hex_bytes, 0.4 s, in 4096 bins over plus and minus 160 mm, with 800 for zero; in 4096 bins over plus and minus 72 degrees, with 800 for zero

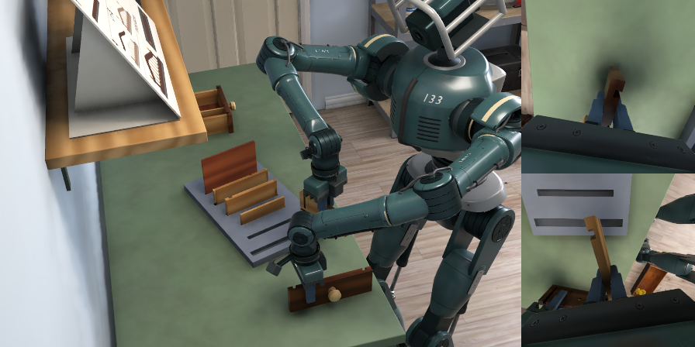R 94 1152 1423, 0 100 0, 72 0 70, 10. L 39 1243 1230, 4 100 2, -29 -1 96, 16. Base. Camera 1281, -4 58 81, 100 6 0

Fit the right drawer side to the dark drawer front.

4CF838841805800A72FEF800800800800800800FFF800800800
